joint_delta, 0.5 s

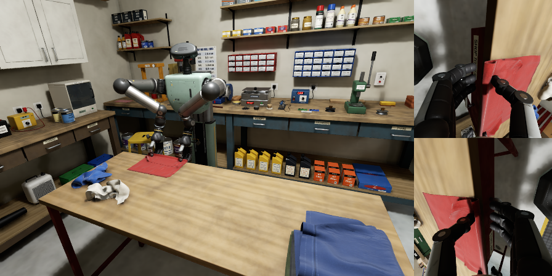R joints 103 10 -129 133 -68 -41 30, 423 -93 845, 50 1 -87, -87 -1 -50, 26, tips 0 -23 145, 23 21 147, 0 21 146, -23 21 146. L joints 100 21 -127 136 -70 -45 24, 422 129 846, 50 -1 -87, 87 1 50, 26, tips 0 23 145, 23 -21 147, 0 -21 146, -23 -21 146. Torso joints 717. Base. Camera 1435 801 1463, -83 -41 -37, -42 91 -5

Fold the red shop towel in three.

R504495503506490505518489t500505500i500495500m500495500r500494500 L504493501507488500519487t500492500i500508500m500506500r500506500 B500500500
